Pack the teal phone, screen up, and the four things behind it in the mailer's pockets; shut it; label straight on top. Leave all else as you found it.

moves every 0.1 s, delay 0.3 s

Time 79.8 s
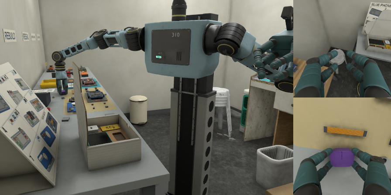C515 R361580592500600499549500413044t519470631i519530631m481530631r481470631e433500581 L567517377432557454444500583020t519518631i519482631m481482631r481518631e632535454

R521473466500501500500
R529474452500502500500e528487521
R535477441500503500500
R539480434
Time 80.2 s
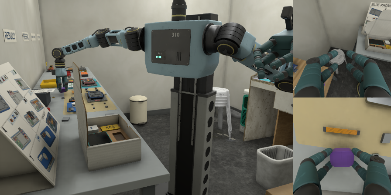C515 R364574588500600500548500412044t519470631i519530631m481530631r481470631e438496586 L567517377432557454444500583020t519518631i519482631m481482631r481518631e632535454

R542483431499503499500
R543486430
R544488430499502499500
R545489430499502499500
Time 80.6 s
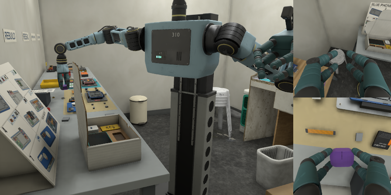C515 R374567571499600500546501411044t519470631i519530631m481530631r481470631e446492591 L567517377432557454444500583020t519518631i519482631m481482631r481518631e632535454

R545491430499502499500e498500499
R545491430e492504496
R544492430499501499500e485507492
R544493430499501499500e479509488
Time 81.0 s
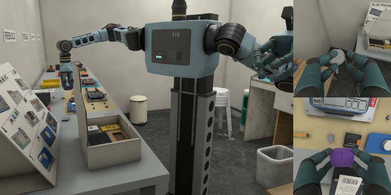C515 R387563550499600500544501410044t519470631i519530631m481530631r481470631e448490592 L567517377432557454444500583020t519518631i519482631m481482631r481518631e632535454

R544494430
R545494430499501499500
R545494430499501499500
R545494430499501499500
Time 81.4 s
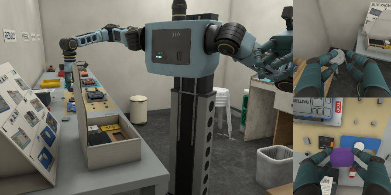C515 R401561528499600500543501409044t519470631i519530631m481530631r481470631e443493589 L567517377432557454444500583020t519518631i519482631m481482631r481518631e632535454

R545495430
R545495430499501499500
R545496430
R545496430
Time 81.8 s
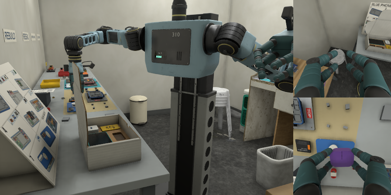C515 R414559507499600500541501409044t519470631i519530631m481530631r481470631e431497579 L567517377432557454444500583020t519518631i519482631m481482631r481518631e632535454

R545496431e468522423
R545496431
R545496431
R545496431499501500500
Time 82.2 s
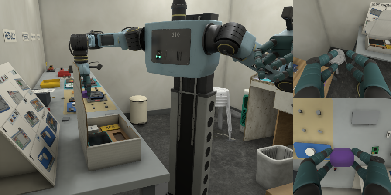C515 R428558485499600500541500409044t519470631i519530631m481530631r481470631e418505558 L567517377432557454444500583020t519518631i519482631m481482631r481518631e632535454

R545496431
R545497431
R544497431e516504417
R544498431e523500420
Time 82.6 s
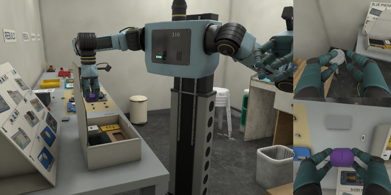C515 R441557464500600500540500408044t519470631i519530631m481530631r481470631e414510531 L567517377433557454443500583020t519518631i519482631m481482631r481518631e632535454

R544499431e529496424
R543500431499501500500e536496427
R542501431
R541502431
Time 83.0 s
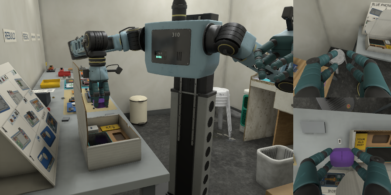C515 R455556442500600500540501408044t519470631i519530631m481530631r481470631e420511506 L567517377433557454443500583020t519518631i519482631m481482631r481518631e632535454

R539505434
R536508440
R528511452
R520512466
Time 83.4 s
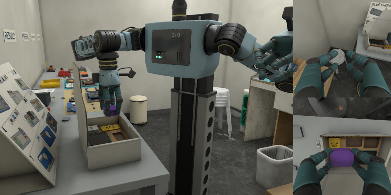C515 R468556420500600501539501408044t519470631i519530631m481530631r481470631e434510485 L568517377432557454443500582020t519518631i519482631m481482631r481518631e632535454

R511510481
hold
hold
hold
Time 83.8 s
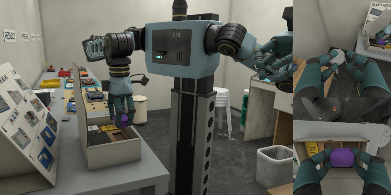C515 R477559406500600501539501408044t519470631i519530631m481530631r481470631e447510475 L568517377432557454444500583020t519518631i519482631m481482631r481518631e632535454

hold
hold
R500499501
hold
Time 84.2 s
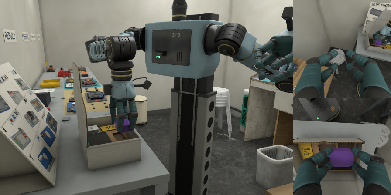C515 R478561404500600500539500408044t519470631i519530631m481530631r481470631e448510475 L568517377432557454444500583020t519518631i519482631m481482631r481518631e632535454

R500499501500501500500
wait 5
R499499502
R499499503
hold
hold
hold
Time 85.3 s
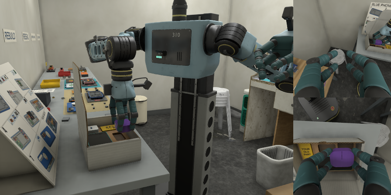C515 R478561404500600500538500408044t519470631i519530631m481530631r481470631e448510475 L567517377432557454444500583020t519518631i519482631m481482631r481518631e632535454

hold
R500505503
R499510504i501481495m501482495r501520495
R499516504
R499519504
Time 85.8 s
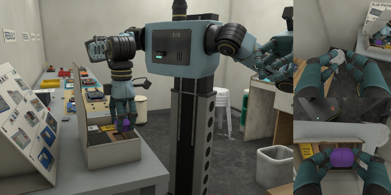C515 R478561404500600500538500408044t519470631i519530631m481530631r481470631e447510475 L567517377432557454444500583020t519518631i519482631m481482631r481518631e632535454

R500520503
R500520502
R500518502
R500516502t500508499i501486497m501486497r501515497
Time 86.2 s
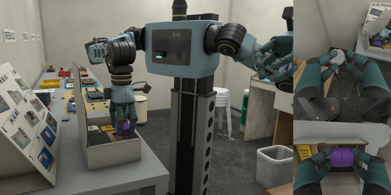C515 R477566405500600500538500408044t519470631i519530631m481530631r481470631e447513476 L567517377432557454444500583020t519518631i519482631m481482631r481518631e632535454

Rt500503499i500495499m500495499r500505499
R500505501t500499500i500501500m500501500r500499500
R500502501t500497500i500503500m500503500r500497500
Rt500496500i500504500m500504500r500496500
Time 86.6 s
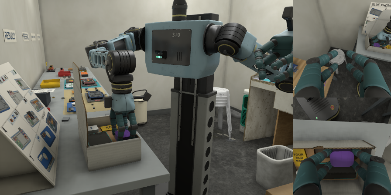C515 R477571405500600500538500408044t519470631i519530631m481530631r481469631e448516476 L568517377432557454444500583020t519518631i519482631m481482631r481518631e632535454

hold
hold
hold
R500499502499500499500
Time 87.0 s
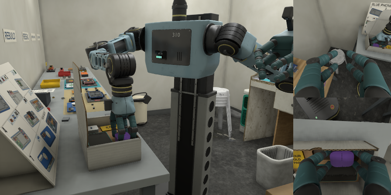C515 R477572405500600500538500408052t519466631i519534631m481534631r481466631e448516476 L568517377432557454444500583020t519518631i519482631m481482631r481518631e632535454

R499498502495500498500e490499506
R499497503491500496500
R498496504485500494500i500501500m500501500
R499495506481500492500t500505500i500495500m500495500r500505500
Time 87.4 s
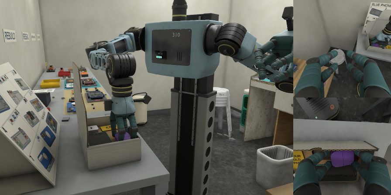C515 R478572405500600499538500408053t519465630i519535631m481535631r481465631e447516476 L568517377432557454444500583020t519518631i519482631m481482631r481518631e632535454

R499495506478500490500
R500494505477500490500t500501500i500499500m500499500r500501500
R501495502478500491500t500504500i500494500m500494500r500506500
R503496498480500492500t500500501i500500501m500499500r500501500
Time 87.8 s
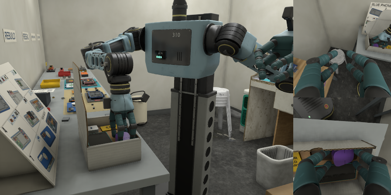C515 R477571405506599484538483409050t519467631i519533631m481533631r481466631e438518484 L567517377432557454444500583020t519518631i519482631m481482631r481518631e632535454

R504498495485500494500t500505500i500492499m500492499r500508499
R504499493490500496500t499500500i500501500m500501500r500500501
R503499495i500501500r500499500
Rt500498500
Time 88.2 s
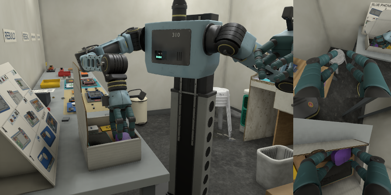C515 R478570405515591462535459416043t519470631i519530631m481529631r481470631e431523493 L567517377432557454444500583020t519518631i519482631m481482631r481518631e632535454

R501499500499500499500
hold
hold
hold
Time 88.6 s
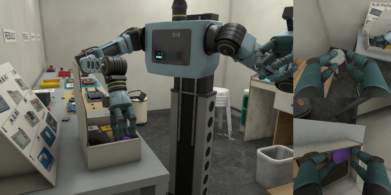C515 R479570403517588457534453418043t518470631i519530631m481530631r481470631e431524494 L568517377432557454444500583020t519518631i519482631m481482631r481518631e632535454

hold
R497491506
R493482512
R489469519
R487462524t500494500i500507500m500506500r500494500
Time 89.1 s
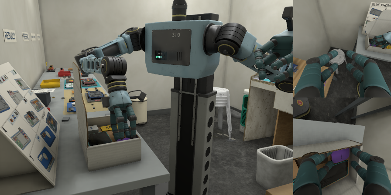C515 R479569403518588456533453418044t519470631i519530631m481530631r481470631e431524494 L567517377432557454444500583020t519518631i519482631m481482631r481518631e632535454

R487464528502503501500t500485500i500515500m500515500r500485500e483482517
R486471533503508501500e484483518
R482480544506514502500r500490500
R476486555508519502500
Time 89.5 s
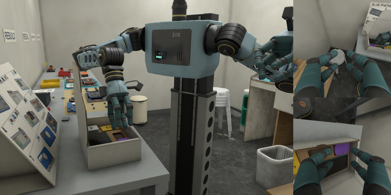C515 R475559409517588456533453418054t519464631i519535631m481535631r481465631e426520499 L567517377432557454444500583020t519518631i519482631m481482631r481518631e632535454

R469492564510523502500
R463495568511525502500
R458499570512526501500
R455501569512526501500
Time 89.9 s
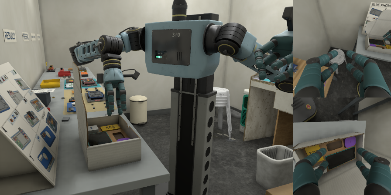C515 R468554424509591460519459411073t519455631i519544631m481544631r481455631e420516508 L568517377432557454444500583020t519518631i519482631m481482631r481518631e632535454

R452503567511526501500e489488561
R449505565511526500500
R447506562511526499500
R444506560510526499500
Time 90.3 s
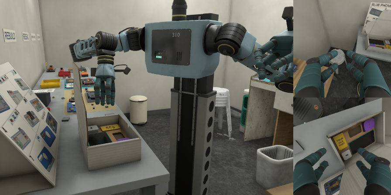C515 R453555447497596471491471405073t519455631i519544631m481545631r481455631e415514525 L567517377432557454444500583020t519518631i519482631m481482631r481518631e632535454

R442506558510526499500
R439507556509526498500
R437507554508526497500
R435507552508526497500
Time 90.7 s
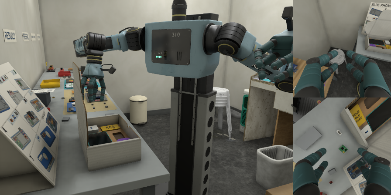C515 R437556463492598480468479408073t519455631i519544631m481545631r481455631e415510545 L567517377432557454444500583020t519518631i519482631m481482631r481518631e632535454

R434507550507526497500
R433507548506526497500
R432508546505526497500
R431508545505526497500
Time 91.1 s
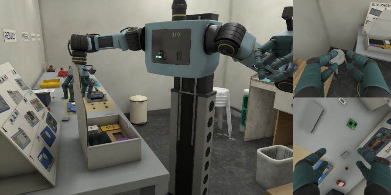C515 R418559479492599491443488419073t519455631i519544631m481545631r481455631e419505560 L567517377432557454444500583020t519518631i519482631m481482631r481518631e632535454

R429509543504527496500
R429509541503528496500
R431511539502528497500
R436512535501526497500
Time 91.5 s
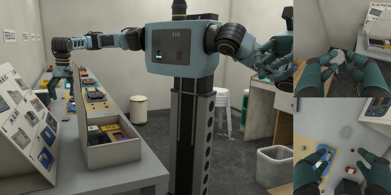C515 R396561493495600498422495437073t519455631i519544631m481545631r481455631e422503567 L567517377432557454444500583020t519518631i519482631m481482631r481518631e632535454

R448513528501522498500
R462514520500516499500
R478511512500510500500
hold
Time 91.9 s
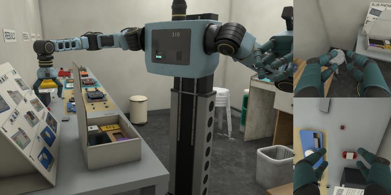C515 R376565504500600500408500461073t519455631i519544631m481545631r481455631e421504565 L567517377432557454444500583020t519518631i519482631m481482631r481518631e632535454

hold
hold
hold
hold
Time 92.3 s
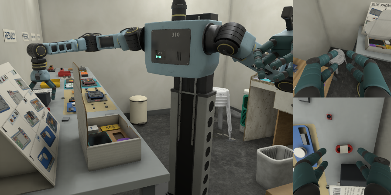C515 R370567507500600500405500469073t519455631i519544631m481545631r481455631e421505564 L567517377432557454444500583020t519518631i519482631m481482631r481518631e632535454

hold
hold
hold
R501499499
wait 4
R500505500500499500500
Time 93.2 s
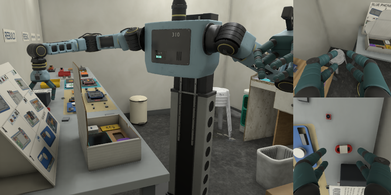C515 R370568506500600500405500469073t519455631i519544631m481545631r481455631e421505563 L567517377432557454444500583020t519518631i519482631m481482631r481518631e632535454

R499511500500498500500
R498519500500496500500
R497524500500496500500
R498526500500496500500e498503495
R498526500
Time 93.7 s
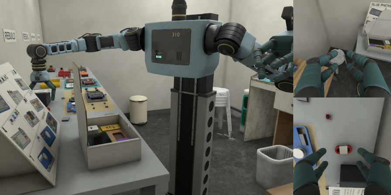C515 R370569506500600500405500468073t519455631i519544631m481545631r481455631e420506563 L567517377432557454444500583020t519518631i519482631m481482631r481518631e632535454

R500522500
R500518501
R501512501
hold
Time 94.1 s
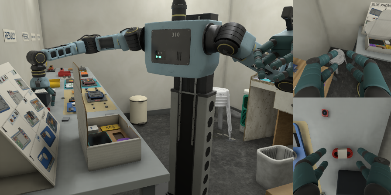C515 R369578506500600500407500464073t519455631i519544631m481545631r481455631e420508561 L567517377432557454444500583020t519518631i519482631m481482631r481518631e632535454

hold
Rt500507500i500494500m500493500r500506500
Rt500513500i500488500m500487500r500513500
Ri500488500
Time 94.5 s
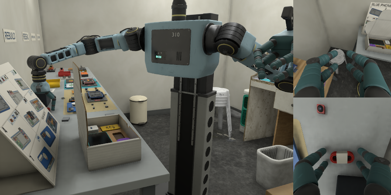C515 R369581506500600500407500464073t519455631i519544631m481545631r481455631e419508560 L567517377432557454444500583020t519518631i519482631m481482631r481518631e632535454

Rt500512500i500488500m500488500r500512500
Rt500501500i500498500m500498500r500502500
Rt500505499i500492499m500492499r500508499
Rt500504500i500495500m500495500r500505500
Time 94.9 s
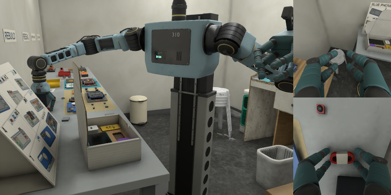C515 R369582506500600500407500464051t519467631i519534631m481534631r481466631e419508560 L567517377432557454444500583020t519518631i519482631m481482631r481518631e632535454

hold
Rt500501500i500497500m500497500r500503500
Rt500505499i500490498m500491498r500509498
Rt500509498i500484496m500484496r500516496
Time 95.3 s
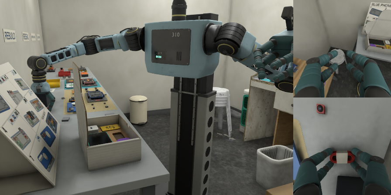C515 R369582506500600500407500464040t519472631i519528631m481528631r481472631e419508560 L567517377432557454444500583020t519518631i519482631m481482631r481518631e632535454

Rt500509498
Rm500489497r500514496
Rt499502500i500491498m500495499r500510498
Rt499500500i500495499m500499500r500506499
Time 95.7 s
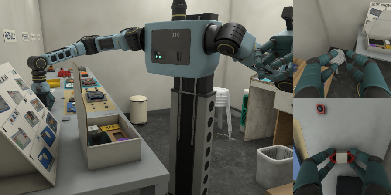C515 R369582506500600500407500464033t519476630i519526631m481522630r481473631e419508560 L567517377432557454444500583020t519518631i519482631m481482631r481518631e632535454

Rt499498500i500497499m500501500r500504499
Rt500498500i500498499m500502500r500502499
Rt500497500i500499499m500503500r500501499
Rt500499500i500497499m500500499r500504499
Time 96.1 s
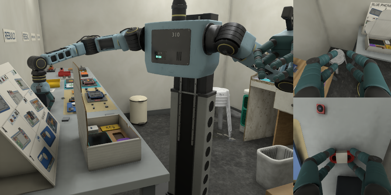C515 R369582506500600500407500464035t519475630i519527631m481523630r481473631e419508560 L567517377432557454444500583020t519518631i519482631m481482631r481518631e632535454

R501498501t500503499i500491498m500495499r500510498
R501490500t500507498i500486496m500490497r500515496
R503482499500498500500m500490497
R508476495500495500500t499509499i500483496m500488497r500517496
R516473489500490500500i500484496r500516496
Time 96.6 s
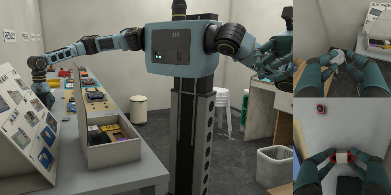C515 R369581506500600500407500464035t519475630i519526630m481522629r481473630e420508561 L567517377432557454444500583020t519518631i519482631m481482631r481518631e632535454

R530473479500483500500t499507499i500486497m500491498r500513497
R543473470500476500500t499504499i500491498m500496499r500508498
R554474462500471500500t499502499i500494499m500498500r500505499
R560477458500468500500t499501500i500495499m500500501r500502500
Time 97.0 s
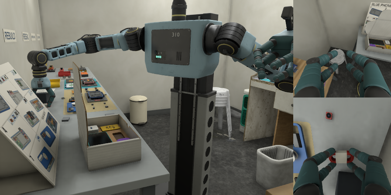C515 R373574503500600500410500456032t519476630i519525630m481520629r481477630e420506562 L567517377432557454444500583020t519518631i519482631m481482631r481518631e632535454

R564482456500467499500t499500500i500497499m500501500r500501500
R565486456500467499500t499500500i500498499m500502500r500501500
R566490456500466499500t499500500i500498500m500503500r500499500
R567491456500466499500t499499500i500499500e490506471
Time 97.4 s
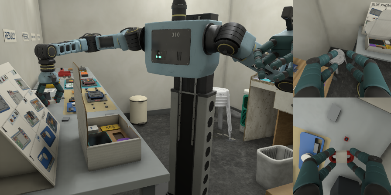C515 R390566491499600500428500430034t519475631i519526631m481521630r481476631e419506561 L567517377432557454444500583020t519518631i519482631m481482631r481518631e632535454

R565491457500466499500m500503501
R562490460500468499500m500503501r500499500
R551490467500473499500i500499500m500503501
R539491475499480500500
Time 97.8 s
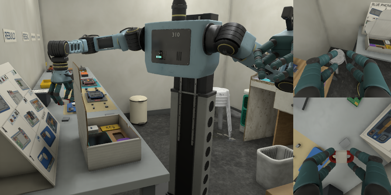C515 R413563475499600500462500408035t519474631i519526631m481523630r481475631e417508553 L567517377432557454444500583020t519518631i519482631m481482631r481518631e632535454

R524494486499488500500t499500500i500498500m500501500r500501500
Rt499501500i500497499m500499500
Rt499502500i500496499m500498500r500503500
R501499500500499499500
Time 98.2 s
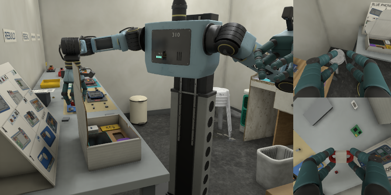C515 R424561468499600500481500402036t519474631i519526631m481524631r481475631e415510543 L567517377432557454444500583020t519518631i519482631m481482631r481518631e632535454

hold
Rt499501500i500498500m500500499r500501500
Rm500501500 B500501499
Rt499500500i500499500 B498507492
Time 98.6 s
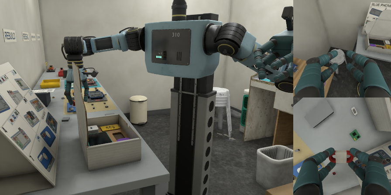C515 R425560467500600500483500401035t519475631i519526631m481523631r481475631e415510543 L567517377432557454444500583020t519518631i519482631m481482631r481518631e632535454

Rr500500499 B496517480
B493530465
B492542451
Rm500501500 B490552440
